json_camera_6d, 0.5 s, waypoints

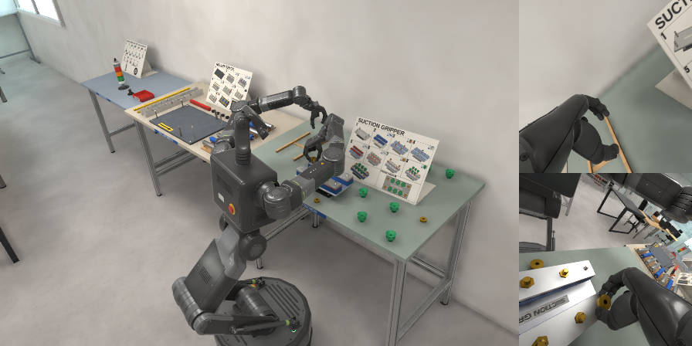R 270 -72 2072, 11 83 55, -97 -3 25, 19, tips 16 29 124, 23 63 125, 5 64 125, -10 40 62, -21 40 56. L 310 -257 2172, 11 83 55, -79 41 -45, 53, tips 15 -13 124, 23 -81 125, 7 -81 125, -10 -40 66, -21 -39 59. Base. Camera 2066, -11 -83 -55
{"right": {"position": [0.270, -0.072, 2.072], "rotation": [-0.222, 0.558, -0.800, -0.969, -0.033, 0.245], "gripper": 0.019, "thumb": [0.016, 0.029, 0.124], "index": [0.023, 0.063, 0.125], "middle": [0.005, 0.064, 0.125], "ring": [-0.010, 0.040, 0.062], "little": [-0.021, 0.040, 0.056]}, "left": {"position": [0.310, -0.257, 2.172], "rotation": [0.597, 0.389, -0.702, -0.795, 0.408, -0.449], "gripper": 0.053, "thumb": [0.015, -0.013, 0.124], "index": [0.023, -0.081, 0.125], "middle": [0.007, -0.081, 0.125], "ring": [-0.010, -0.040, 0.066], "little": [-0.021, -0.039, 0.059]}, "base": [0.000, 0.000, 0.000]}

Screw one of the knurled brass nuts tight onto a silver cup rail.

{"right": {"position": [0.270, -0.071, 2.071], "rotation": [-0.822, 0.385, -0.420, -0.559, -0.402, 0.725], "gripper": 0.004, "thumb": [0.018, 0.059, 0.112], "index": [0.021, 0.048, 0.120], "middle": [0.006, 0.048, 0.118], "ring": [-0.010, 0.041, 0.057], "little": [-0.021, 0.041, 0.052]}, "left": {"position": [0.310, -0.256, 2.172], "rotation": [0.597, 0.390, -0.701, -0.795, 0.408, -0.450], "gripper": 0.053, "thumb": [0.015, -0.013, 0.124], "index": [0.023, -0.081, 0.125], "middle": [0.007, -0.081, 0.125], "ring": [-0.010, -0.040, 0.066], "little": [-0.021, -0.039, 0.059]}, "base": [0.000, 0.000, 0.000]}
